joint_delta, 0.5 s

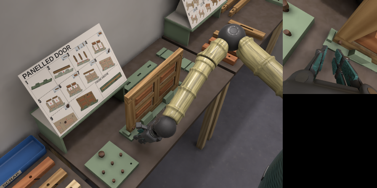R joints 104 21 67 115 -120 -75 94, 718 56 48, 55 -6 -84, 9 -99 13, 26. Torso joints 562. Camera 285 661 1187, 38 -54 -75, -81 -58 0

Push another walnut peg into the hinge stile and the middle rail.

R575353461445637438061500
